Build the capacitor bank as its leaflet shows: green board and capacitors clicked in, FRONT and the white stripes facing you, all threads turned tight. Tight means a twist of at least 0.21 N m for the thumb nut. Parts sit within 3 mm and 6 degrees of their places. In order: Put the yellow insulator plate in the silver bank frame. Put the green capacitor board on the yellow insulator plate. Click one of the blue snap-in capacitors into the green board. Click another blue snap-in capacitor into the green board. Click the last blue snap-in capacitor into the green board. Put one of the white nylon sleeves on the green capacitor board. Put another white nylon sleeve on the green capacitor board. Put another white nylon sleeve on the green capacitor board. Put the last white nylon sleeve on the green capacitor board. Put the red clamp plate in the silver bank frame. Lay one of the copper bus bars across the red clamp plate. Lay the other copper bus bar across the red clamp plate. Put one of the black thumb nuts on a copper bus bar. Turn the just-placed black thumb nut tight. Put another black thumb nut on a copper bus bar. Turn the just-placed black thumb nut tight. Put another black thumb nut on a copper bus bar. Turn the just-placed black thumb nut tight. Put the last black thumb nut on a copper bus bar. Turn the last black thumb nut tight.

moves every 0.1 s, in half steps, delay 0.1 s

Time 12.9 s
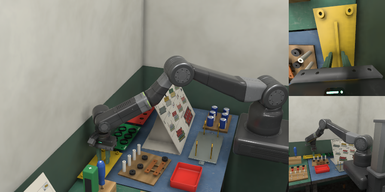C526 R457742580500600500406500534028e535632580

hold
hold
hold
hold
hold
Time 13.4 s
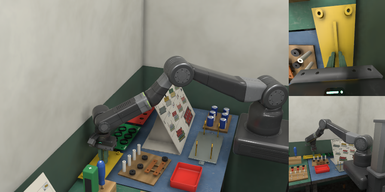C526 R457742580500600500406501534008e535632580

hold
hold
R504480501
R508462499
R524438496
R544426493
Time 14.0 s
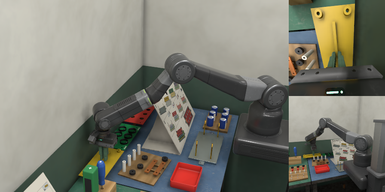C526 R458737579500600500406500534007e536629580

R562420491
R577424490
R587430488
R593438486
R596444483
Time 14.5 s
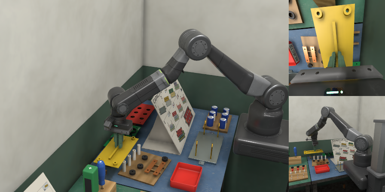C526 R477718576500600500406500534007e548604579

R598448483
R598448484
R600450490
R601452498
R603458508
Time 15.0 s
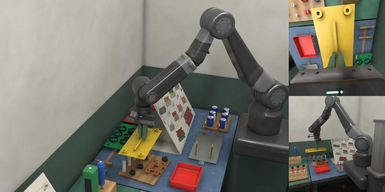C526 R502705572500600500406500534007e567584578

R603462521
R600468533500498500500
R598474544
R596478551
R595482558
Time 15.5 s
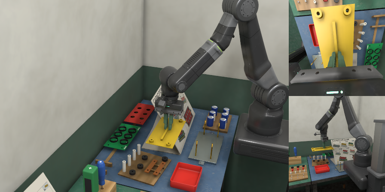C526 R529697580500600500406500533007e587569584

R592484563
R587486567
R586488569
R585492572
R585492572
